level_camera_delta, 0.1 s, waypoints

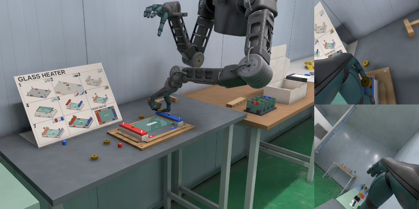R -8 97 1416, -32 70 -64, -30 -71 -63, 96, tips 15 -12 123, 21 106 124, 4 106 125, -13 107 122. L 12 498 1392, 1 100 0, 92 -1 -38, 14, tips 17 -26 106, 17 -68 108, 6 -43 74, -10 -40 66. Base. Camera 546, 0 31 95, 100 0 0

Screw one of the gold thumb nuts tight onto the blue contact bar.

R500499500500501500500 L501501500499416501499t500500500i500500501m500500500r500500500 B500500500
